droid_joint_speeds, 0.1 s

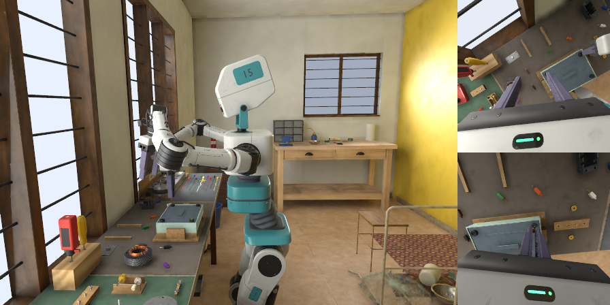R joints 108 27 -108 104 104 -77 86, 430 -92 134, 0 0 -100, -23 -97 0, 8. L joints 103 43 -71 108 97 -103 46, 453 164 301, 23 -9 -97, -36 -93 0, 68. Torso joints 367. Base. Camera 43 1364 576, 6 -99 -15, -100 -6 -2

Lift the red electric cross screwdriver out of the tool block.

[-0.01, -0.01, -0.01, 0.01, -0.02, 0.02, 0.02, 1.00, 0.02, 0.35, -0.14, -0.40, -0.13, 0.08, -0.51, 0.47, 0.003, 0.000, 0.000, 0.00]
